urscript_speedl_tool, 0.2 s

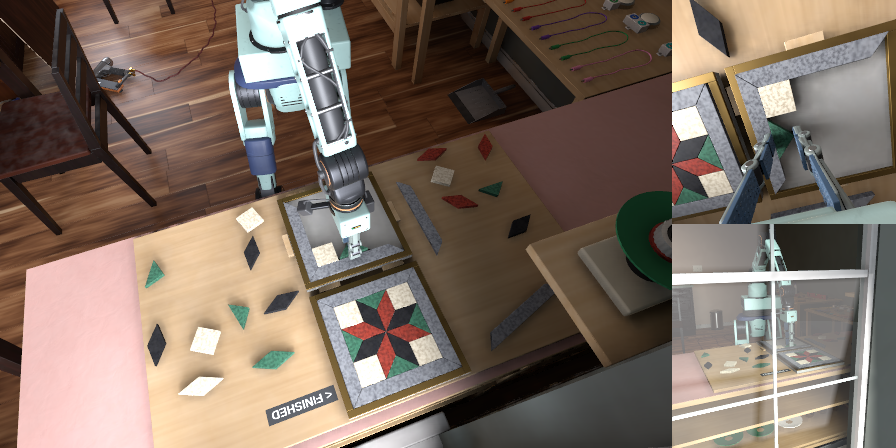R -1 813 432, 3 100 1, -34 0 94, 33. Base. Camera 870, -4 86 51, 100 4 0

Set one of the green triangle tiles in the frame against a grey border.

speedl(in_tool([0.000, -0.008, 0.001, 0.00, 0.00, 0.00]), a=5)
rq_move(212)
set_base([0.000, 0.000, 0.00])
